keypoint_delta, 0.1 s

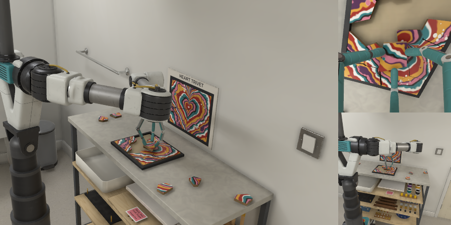R -40 739 1417, -1 100 0, 91 1 42, 42, tips 0 -27 199, 23 15 200, -24 13 200. Base. Camera 792, 2 38 92, 100 -6 0

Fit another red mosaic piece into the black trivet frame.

R487502589512500520492499485t500510498i487491496m513493496 B500500500
